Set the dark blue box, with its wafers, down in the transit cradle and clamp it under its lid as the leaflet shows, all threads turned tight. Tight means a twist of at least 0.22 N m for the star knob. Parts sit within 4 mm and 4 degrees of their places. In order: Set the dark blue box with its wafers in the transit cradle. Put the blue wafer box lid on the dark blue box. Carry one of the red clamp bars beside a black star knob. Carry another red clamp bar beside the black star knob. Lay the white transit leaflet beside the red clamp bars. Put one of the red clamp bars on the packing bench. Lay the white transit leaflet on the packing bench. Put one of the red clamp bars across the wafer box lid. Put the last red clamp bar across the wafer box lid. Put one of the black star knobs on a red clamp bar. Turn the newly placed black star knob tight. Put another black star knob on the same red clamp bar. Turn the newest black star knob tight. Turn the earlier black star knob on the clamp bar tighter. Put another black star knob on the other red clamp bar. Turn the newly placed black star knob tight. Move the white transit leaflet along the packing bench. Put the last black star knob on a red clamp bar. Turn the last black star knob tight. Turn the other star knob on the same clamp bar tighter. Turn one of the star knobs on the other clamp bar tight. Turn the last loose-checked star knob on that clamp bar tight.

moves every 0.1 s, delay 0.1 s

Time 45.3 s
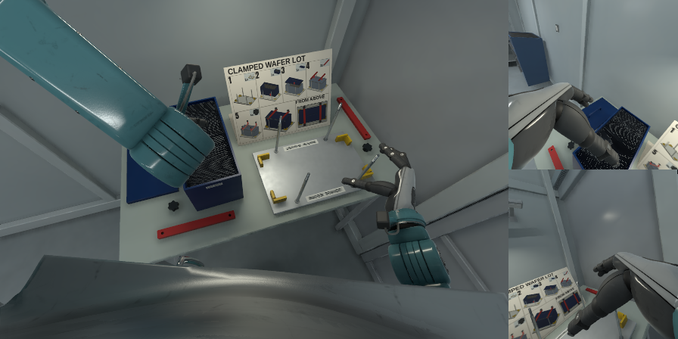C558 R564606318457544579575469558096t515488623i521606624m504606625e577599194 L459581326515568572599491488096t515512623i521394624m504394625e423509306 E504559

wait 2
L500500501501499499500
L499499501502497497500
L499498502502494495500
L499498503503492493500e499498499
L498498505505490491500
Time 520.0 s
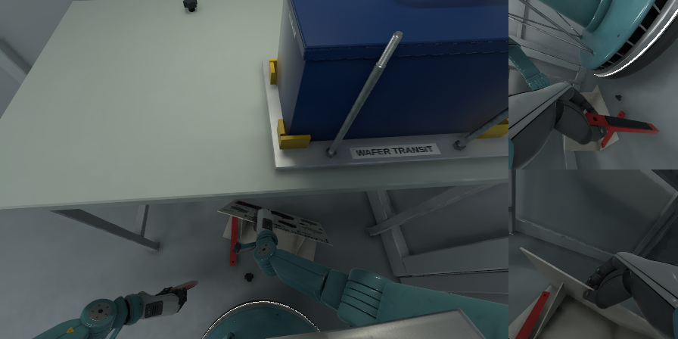C562 R501698302475594524527483595000t516538623i522551624m506554626e549605242 L441689245503591541400500506013t516473624i516436625m507455562e391584199 E492562

hold
R500499503e505500505
R501498505e507500506
R502497507t504527487i498485493m499487493e508500506
R503496507e507500505
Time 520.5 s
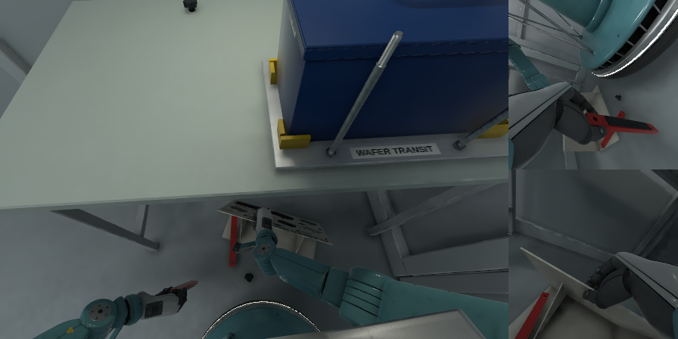C562 R501697303475594524527483595000t516538624i522551624m506553626e551605244 L442688245503591541400500506013t516473624i516436625m507455562e391584199 E492562

R503496509e507500504
R503496509t505529486i502484492m498491495e506500503
R503495510
R503495510
R503494508t505528487
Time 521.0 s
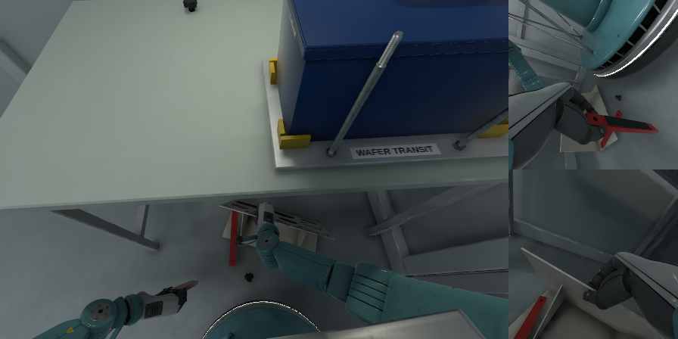C562 R502695308475594523527484595000t515537624i519549624m506551625e553605245 L442688245503591541400500506013t516473624i516436625m507455562e391584199 E492562

R502492506
R501490503
R500490500
R500492499
R500493500
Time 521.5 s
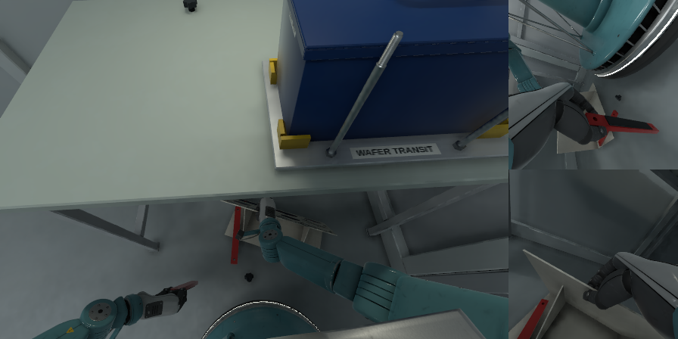C562 R503692310475594523527484595000t515537624i519550624m505551625e557605245 L441688245503591541400500506013t516473624i516436625m507455562e391584199 E492562

R500495500 Lt499483495
hold
hold
hold
hold
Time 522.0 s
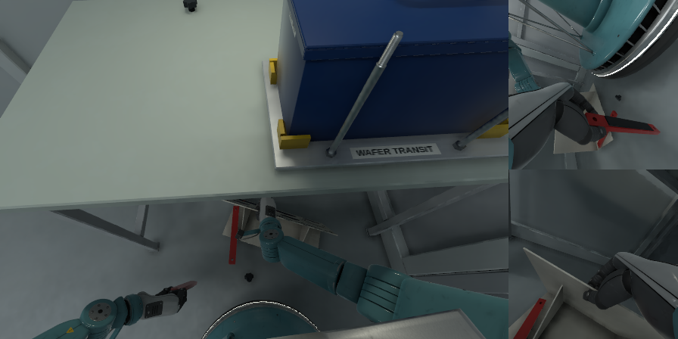C562 R503690310475594523527484595000t515537624i519550624m505551625e558606244 L441688245503591541400500506013t515473624i516436625m507455562e391584199 E492562

hold
R500499500
hold
hold
R499499498
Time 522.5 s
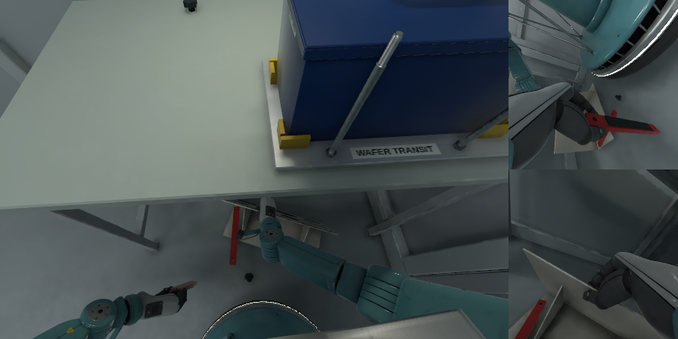C562 R503690310475594523527484595000t515537624i519550624m505551625e558606244 L441688245503591541400500506013t515473624i516436625m507455562e391584199 E492562

R499499495500499500500 Lt502483495
R498499493499498500500
R498499492499498500500
R498499491500498501500
R498499489500497500500
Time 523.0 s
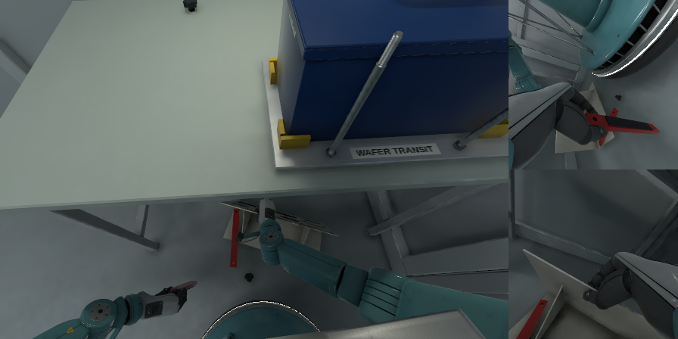C562 R502690307474594522525484596000t515537624i519550624m505551625e559606243 L441688245503591541400500506013t515473624i516436625m507455562e391584199 E492562

R497499487500497500500
R497499486500497500500
R497499486500497500500
R496499486499496500500
R496499485499496500500
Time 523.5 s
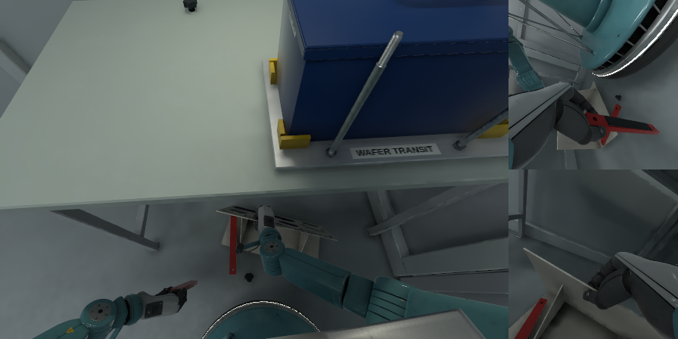C562 R501690301473594521520484597000t515537624i519550624m505551625e561606239 L441688245503591541400500506013t515473624i516436625m507455562e391584199 E492562

R497499485500497501500
R496499485500497501500
R497499486500496500500e505501497
R497499487500497500500e504500498
R497499488500497500500t506527488i500483491m499490495
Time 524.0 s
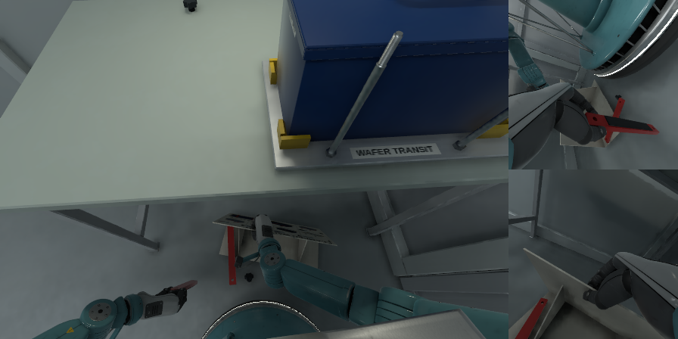C562 R499690292471594519513484598000t515537624i519550624m505551625e564606235 L441688245503591541400500506013t515473624i516436625m507455562e391584199 E492562

R497499488499497500500
R498499490
R498499491500498500500i499482490m502489493
R498499493
R499501496
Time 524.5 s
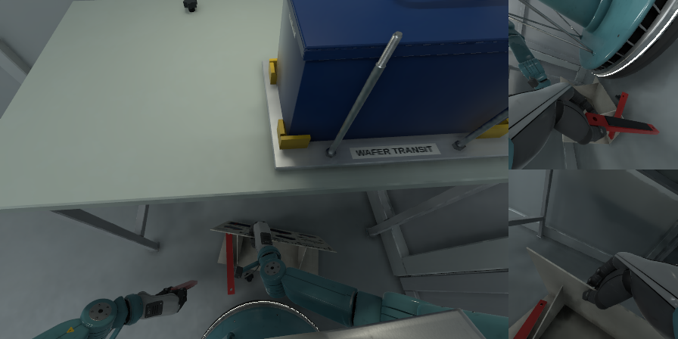C562 R498691287471594518508484598000t516537624i520549624m503549624e565607233 L441689245503591541400500506013t515473624i516436625m507455562e391584200 E492562

R500504499
R500505500t504528487i500483491
R500505500
R500505500
R500505500
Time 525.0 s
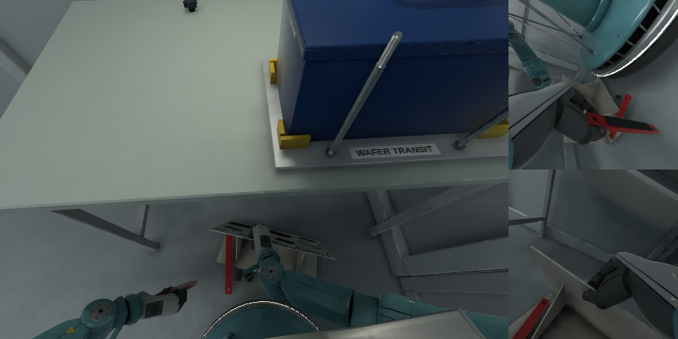C562 R498693286471594518508484598000t516537624i520549624m503549623e562607234 L441689245503591541400500506013t515473624i516436625m507455562e391584200 E492562

R500503500499499500500
R500500499
R500501496
R499503492
R499504489
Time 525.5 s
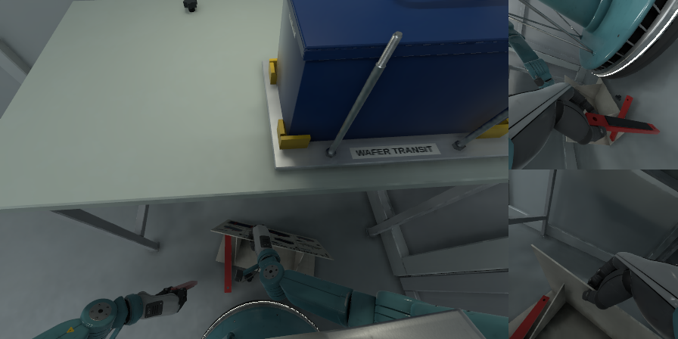C562 R497695286471594517508484598000t516537624i520549624m504549623e562607234 L441689245503591541400500506013t515473624i516436625m507455562e391584200 E492562

R499505489t503528487i499482490
R499505489
R500505489
R500505490
R499504491i498481490
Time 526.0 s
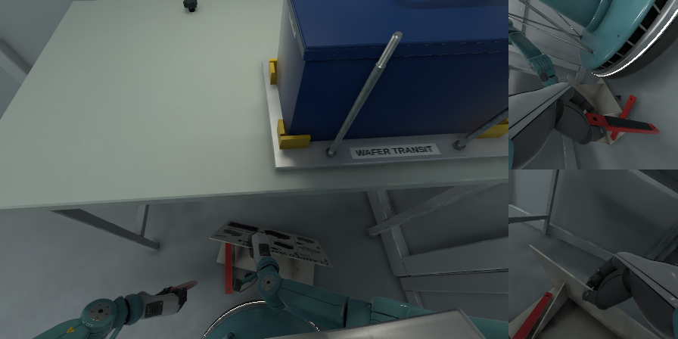C562 R497697280471594518508483598000t516536624i521549624m503550623e560607232 L441689245503591541400500506013t515473624i516436625m507455562e391584200 E492562

R499503494
R500502497498500501500
hold
hold
R500501499t501522492i499486493m501492497
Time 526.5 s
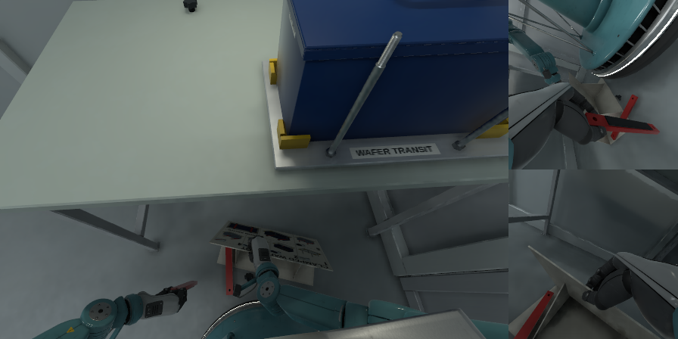C562 R497698278471594519508482598000t516536624i521549624m503550623e558607231 L441689245503591541400500506013t515473624i516436625m507455562e391584200 E492562

R500501498t500508498i500495498m501497499
Rt500499500i500501500m500501500
Ri501501500
R500500500t500499500i500502500m499502500
Rt500499500i500502500m500503500
Rt500495499i500508500m500508500
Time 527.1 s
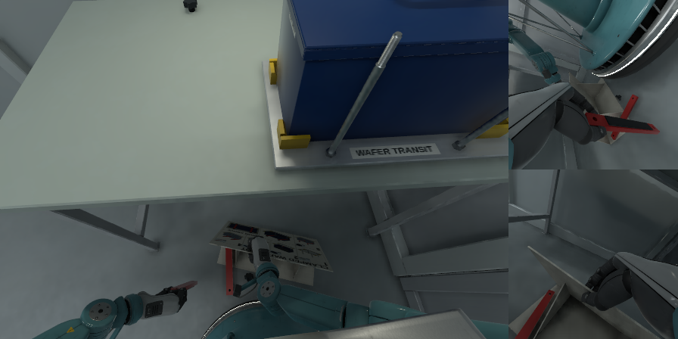C562 R497698278470594518508484598004t516533624i521551624m503552624e559607231 L441689245503591541400500506013t515473624i516436625m507455562e391584200 E492562

R500499500t500489500i500515501m500514501
R499497499t500491500i500515501m500512501
R499493497t500496500i500509500
R499489494t500501500i500503500m501503501
R499486492
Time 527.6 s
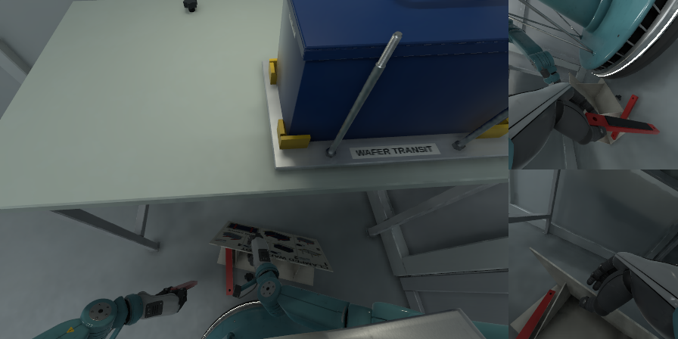C562 R496697277470594517508485598027t516524624i521567625m503566625e560607230 L441689245503591541400500506013t515473624i516436625m507455562e391584200 E492562

R498483490
R497481489e512499491
R497483490e511499492
R498486492e508499493
R499490494
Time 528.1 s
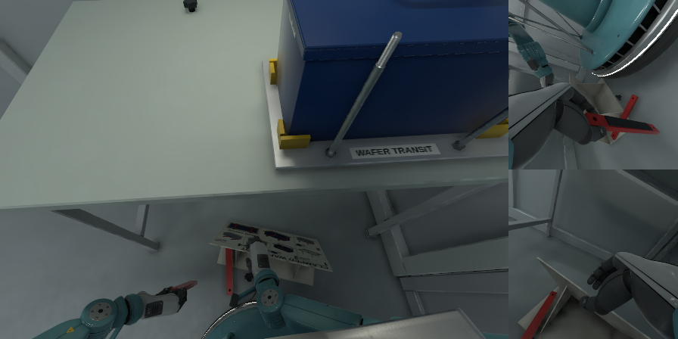C562 R495688272470594517508485598026t516526624i521567625m504567625e566606225 L441689245503591541400500506013t515473624i516436625m507455562e391584200 E492562

R499493496
hold
hold
hold
B497498498
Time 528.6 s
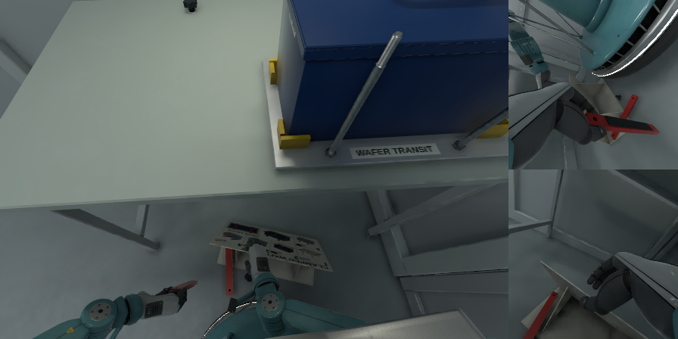C562 R495685270470594517508485598026t516526624i521567625m504567625e568606223 L441689245503591541400500506013t515473624i516436625m507455562e391584200 E492562

B488492491
B475484482
B463477474
B455473469
B451471467
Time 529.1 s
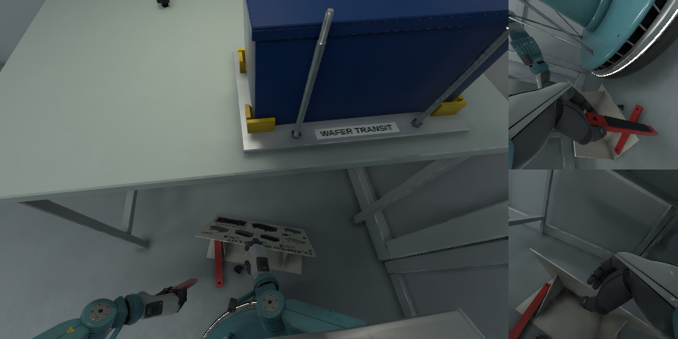C562 R495685270470594517508485598026t516526624i521567625m504567625e565606226 L442689245503591540400500506013t515473624i516436625m507455562e388584200 E492562

B452472467
B457475470
R500500500 B466480476
B477486485
B490494493
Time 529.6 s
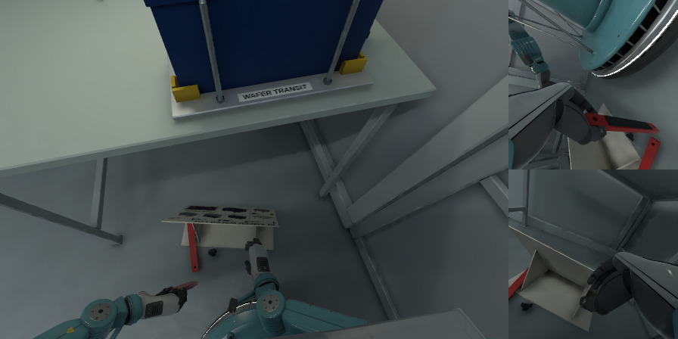C562 R495685270470594517508484598026t516526624i521567625m504567625e566606225 L441689245502591541400500506013t516473624i516436625m507455562e389584200 E492562

hold
hold
hold
hold
hold
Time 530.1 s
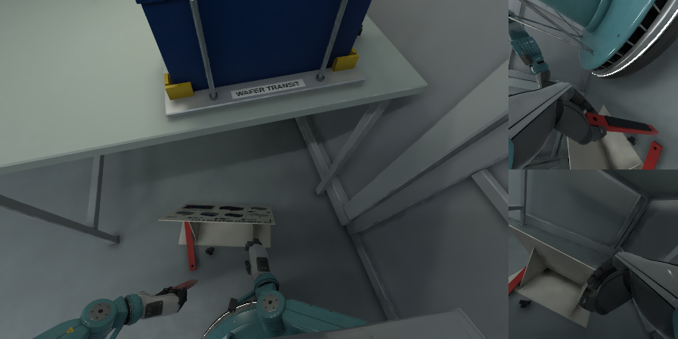C562 R495685270470594517508485598026t516526624i521567625m504567625e568606223 L441689245503591541400500506013t516473624i516436625m507455562e391584200 E492562

L502500503500499500500
L503500506
L504500509499498500500
L505500510499498499500
L506501512499498499500
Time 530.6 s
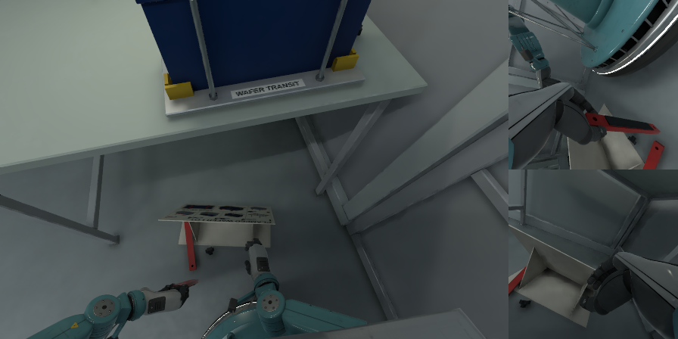C562 R495685270470594517508485598026t516526624i521567625m504567625e568606223 L443689248502592540400501504013t516473624i516436625m507455562e391585202 E492562

L507501513499497499500
L507501516499497500500
L508502516499497500500
L509502517499496499500
L509502517498496499500
